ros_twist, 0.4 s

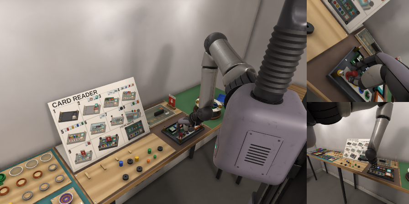R 268 -369 29, 0 0 -100, 88 -48 0, 10, tips 12 28 104, 21 50 106, 5 50 105, -8 36 47. Base. Camera 170 487 724, 25 -82 -52, -94 -32 6

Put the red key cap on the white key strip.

twist: {linear: {x: 0.020, y: 0.029, z: 0.059}, angular: {x: 0.00, y: 0.00, z: 0.00}}
gripper: {position: 0.022}
thumb: {thumb_x: 0.001, thumb_y: -0.018, thumb_z: 0.001}
index: {index_x: 0.001, index_y: 0.018, index_z: 0.000}
middle: {middle_x: 0.000, middle_y: 0.019, middle_z: 0.001}
ring: {ring_x: 0.000, ring_y: -0.001, ring_z: 0.006}
cmd_vel: {linear: {x: 0.000, y: 0.000}, angular: {z: 0.000}}
